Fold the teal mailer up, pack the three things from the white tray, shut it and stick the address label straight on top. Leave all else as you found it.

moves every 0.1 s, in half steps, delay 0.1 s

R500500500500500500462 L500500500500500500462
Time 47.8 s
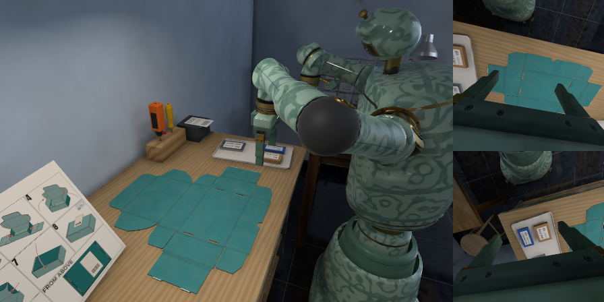C530 R569603483501600500459500409110e585559552 L526601420500600500459500409110e537548348

R496506502500526500500 L497506497500476500500
R487516503502566501500 L491516495500438500500
R482522503502592501500 L487524494501412498500
R482526503500600503500e490540500 L485528496501404498500
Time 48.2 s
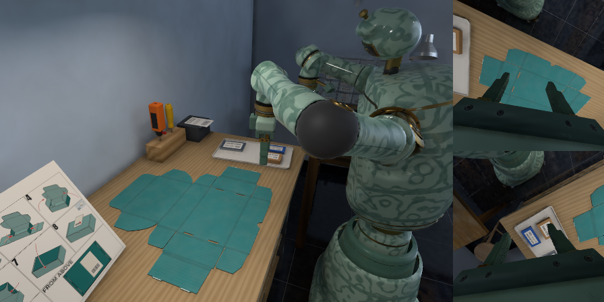C530 R567606483501600500427501432072e584562552 L524604419500600500495500400072e537550348

R482526503499602502500 L485528496501404498500
R480526502499602502500 L485528496500404500500
R480526502499602502500 L485528496501404498500e498516493
R480526502500602503500 L484528495503404500500
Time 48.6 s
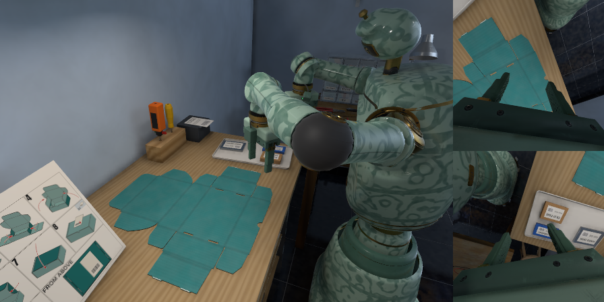C530 R563611483500600500400500490072e583569552 L522610419501600501554500416072e536554347

R479526504500602503500e492546494 L485528496501404498500
R477526502497602503500e494550492 L485528496501404498500
R477526502497602503500e495550493 L483528496501402498500
R479526501497602503500e498532496 L483528496501404498500
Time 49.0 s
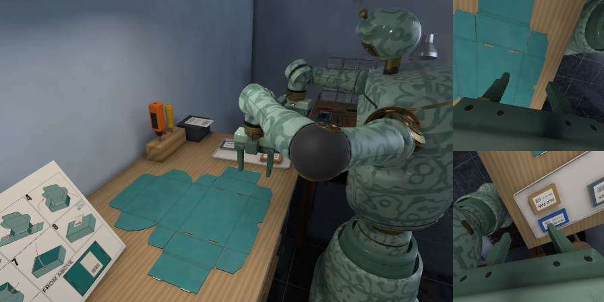C530 R558617484499600500421500561072e582579551 L518616418501600503596500471072e535558346

R478526498497602503500e500526497 L485528496503404497500
R477524499495600503500e501522498 L485528496503404497500
R477526499495600503500e501518498 L483528496503404497500
R476526501495602503500e501514498 L483528496503404497500
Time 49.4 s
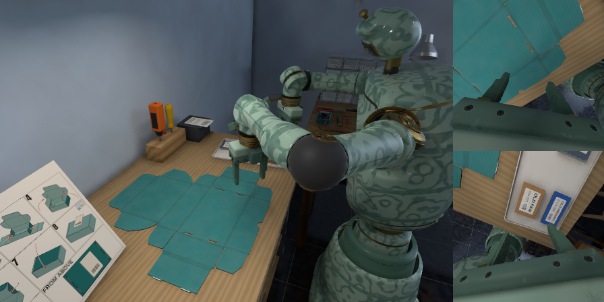C530 R553623484497600498483501598072e581585550 L514622417501600505592498540072e535562345

R476524501493602502500e501516498 L481526498503404497500
R476524501492602504500e501518498 L483526496503404497500
R480518499495576503500 L487520497501428498500
R493508499497536500500 L494510498501466498500
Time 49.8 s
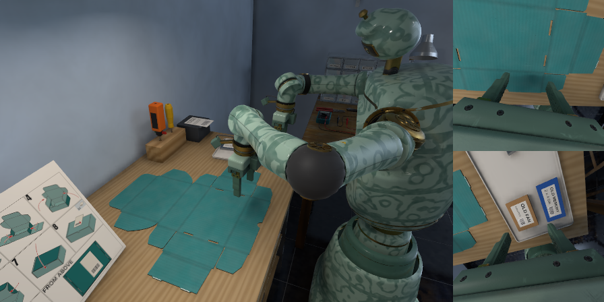C530 R548629484494600497556506582072e581589549 L510628417499600507541494591072e534567345

hold
hold
R500500500
hold
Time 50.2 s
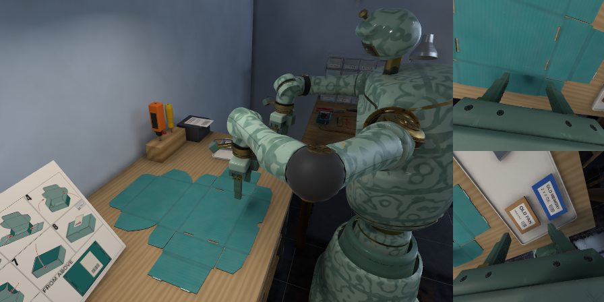C530 R547629484494600497560506580072e581590549 L510629417499600507538494592072e534567344

hold
L503496500
hold
hold
hold
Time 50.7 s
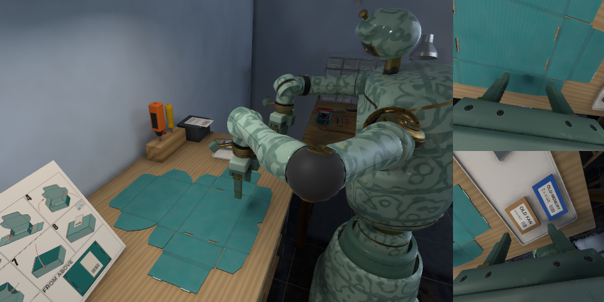C530 R547629484494600497560506580072e581590549 L510628417499600507538494592072e534567344

L500500500 B500504502
B501514506
B501526511
B501538516
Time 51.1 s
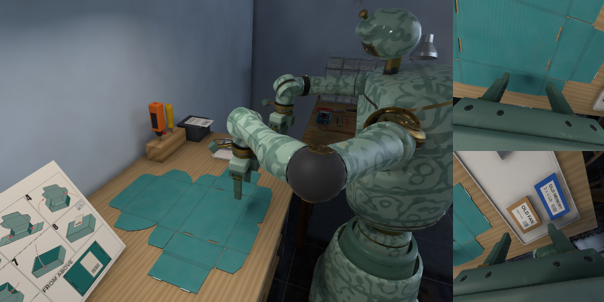C530 R546629482494600497559506581072e579590547 L509628414499600507537494593072e534567341

B502547520
B502552522
B502553522
B502549521
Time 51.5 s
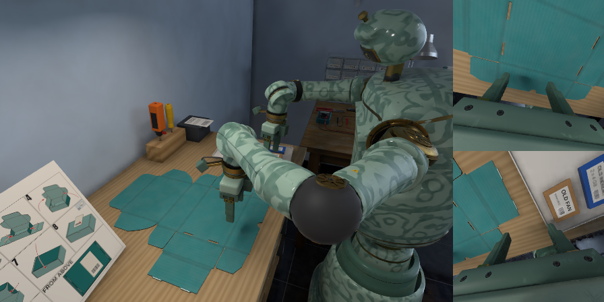C530 R534629456494600497554506584072e562590520 L501629386499600507532494595072e530567312

B501542518
B501532513
B501519508
hold
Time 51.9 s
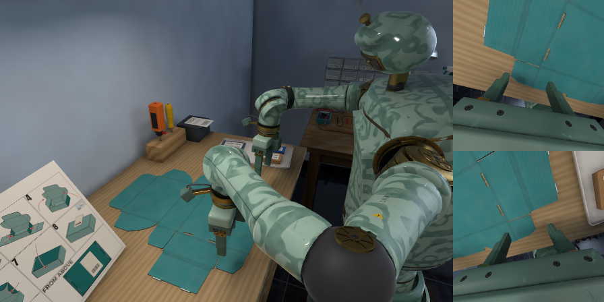C530 R527629437495600497550505586072e554590506 L497629366499600507527493596072e530567297

hold
hold
hold
hold
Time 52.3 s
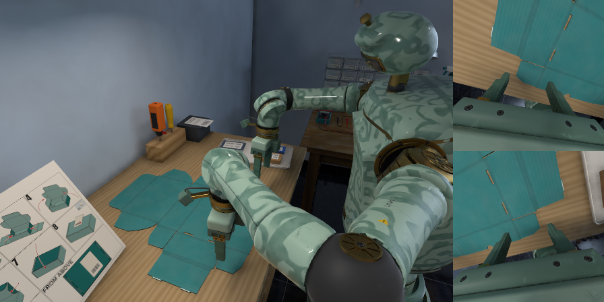C530 R526629435495600496550506587072e552590504 L497628364499600507527494596072e530567295

hold
hold
hold
hold
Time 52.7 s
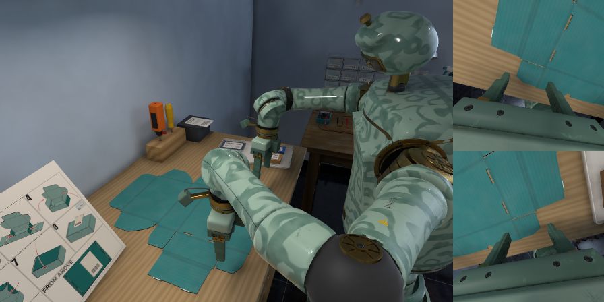C530 R526629435495600496550506587072e552590504 L497628364499600507527494596072e530567295

R503536497 L502534501
R505570494e507532501 L500566503
R504578493e507534501 L500574503
R502562494 L500558503
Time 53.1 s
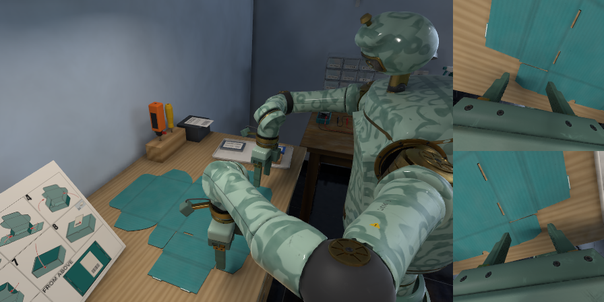C530 R527640434495600497550506587072e553595504 L497639364499600507527494596072e528571296

R503546497 L503544503
R501532498e504512501 L502530501
R501516498 L502516501
hold
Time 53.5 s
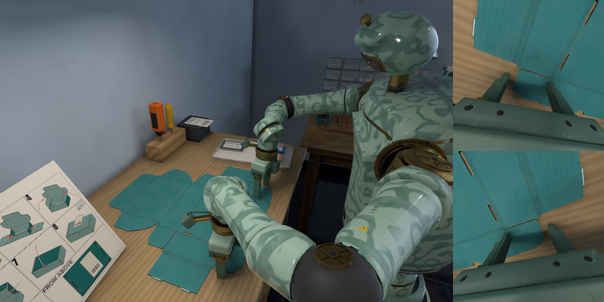C530 R527647434494600496550506587072e554598504 L497645365498600507527494596072e527573297

R501506498500500500500
hold
L502508501
R498502490 L505504509503500500500
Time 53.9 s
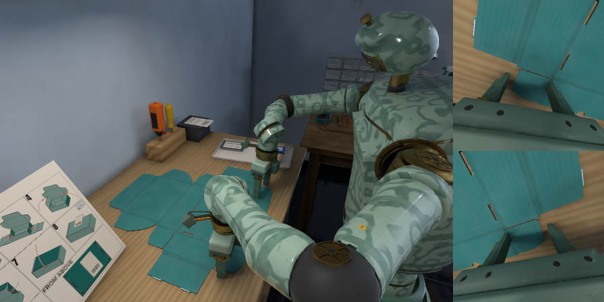C530 R527647434494600498549505587072e554598503 L497645365498600505527495596072e527573298

R495500483 L507498516
R494498479 L509498520
R495498483 L506498515501500498500
R498496490506500492500 L504496508490500500500
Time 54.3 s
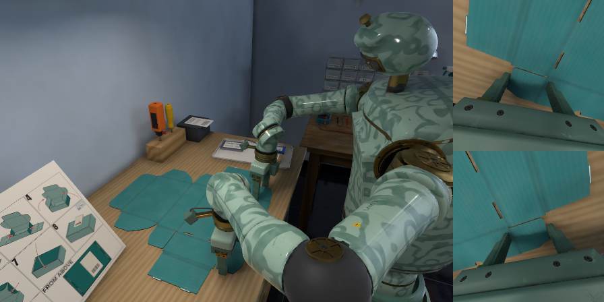C530 R526647431495600498550504587073e552597501 L498645367498600505527495596073e525573299

R498494493513500485500 L504494508481500498500
R496492492511500478500 L504492508476500491500
R498492490502502473500 L504492508478498482500
R498488490481502469500 L504490508489498466500
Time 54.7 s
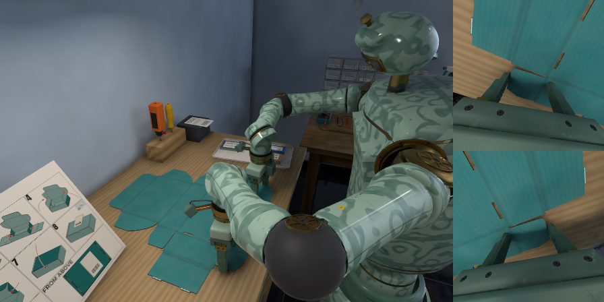C530 R526646431509599506549491587073e549593496 L498644368502599490527509596073e520570306

R497484487463502470500 L505484509504498451500
R500478487452488476500 L510478510516510449500
R503474484450474485500 L515472510522526454500
R505474484460468496500 L516472508524532468500
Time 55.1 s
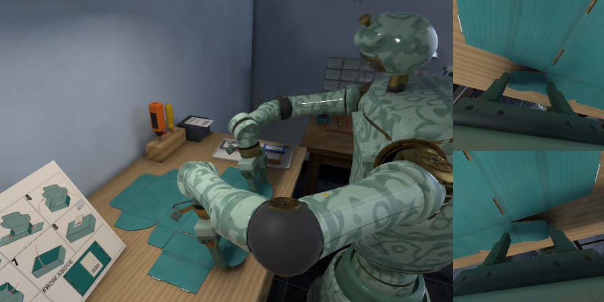C530 R526641429531593481540505591073e551597499 L499640368536593492536494593073e516569313

R505474484469470503500 L516474508525530482500
R501472483477480509500 L514474511523520491500
R495474478483492512500 L512474520519508495500
R484478466493506518500 L514476537518494507500
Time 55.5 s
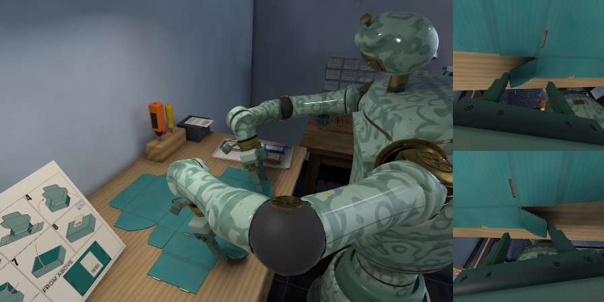C530 R527636427531591471527520594072e552597500 L501635370542591498548480585072e516568312

R477482453501516524486 L518480551517484517486e512496482
R475490446504524529500 L520492555518476522500e515506476
R475504446502526533475 L520504555522474523475e517520470
R477518453495520535500 L519516549528480520500e519528467
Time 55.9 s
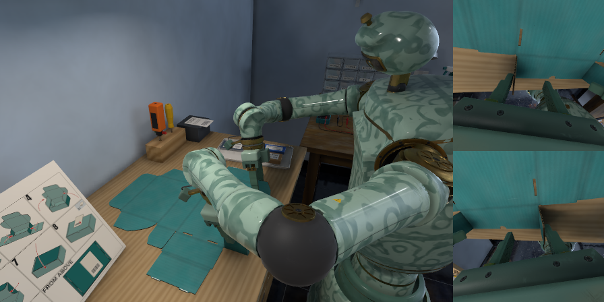C530 R521634416508595469536526590042e550599495 L505633381527595516539474588042e519570307

R483526460491512534489 L517524542532486518489
R488536470490508528500 L513536531528490513500
R492544478491506521500e523554498 L511544522522494508500
R495536488 L505536512
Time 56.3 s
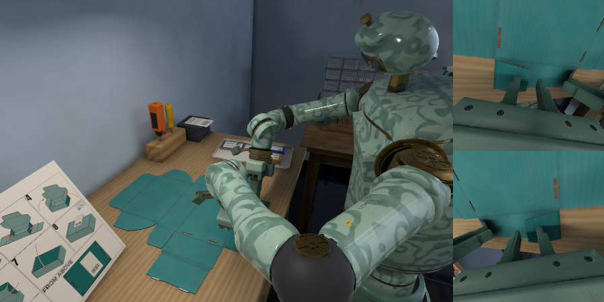C530 R518641409486592463535539585031e553608494 L508640388516592536535461585031e523576302

R498512496 L503512505503500503500
R501460506510500498500 L497460495491500505500
R500416518519500492540 L487416487481500508540
R490408541523500491540 L462410480477500509540
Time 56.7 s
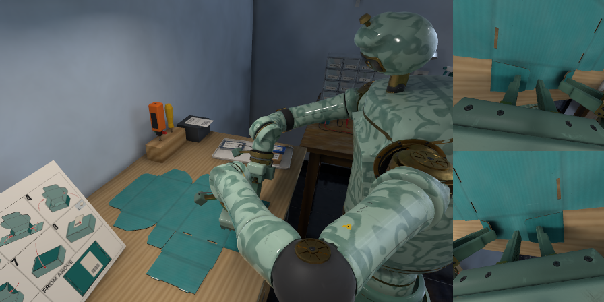C530 R518638410486593467536536586033e552607493 L507636388513593533536464586031e523575302

R475434565524500489523 L435436475477500509539
R453468589522500489500 L402470471475500508500
R441494601520500491500 L383496469475502508500
R432514602518496491500 L378516475479504506500e468482559
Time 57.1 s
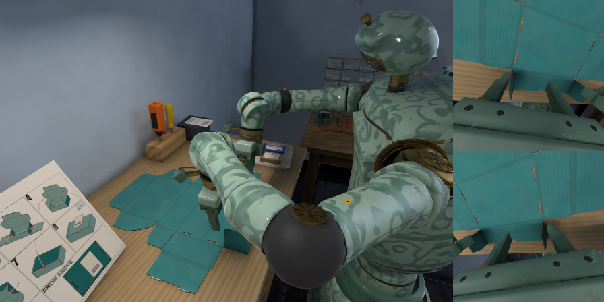C530 R511627424493598483538519591071e548589496 L492625383507598517537481591072e520566307

R428526594515494491500 L382530483484506507500
R422544583511490493500 L384546493486510504500
R421556572507488495500 L391558501490514502500
R428562560504488498500 L404562507493514502500
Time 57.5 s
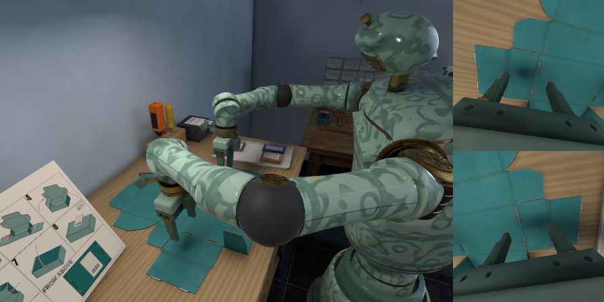C530 R493636445501600492532507594072e548584496 L465634381506600506544492589072e510567326

R439558546503488500500 L424558508494512501500
R463548526 L455546505
R484534510 L480534502
R497518500 L496518499499502504500
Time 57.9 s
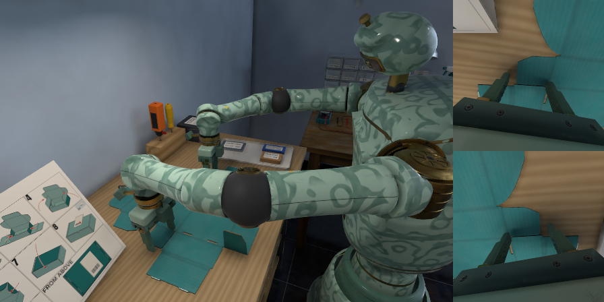C530 R484646451502600493527506596072e546587492 L454644383507600504549493587072e507573337

R501506498 L500506500
R501500498500500500500
hold
hold
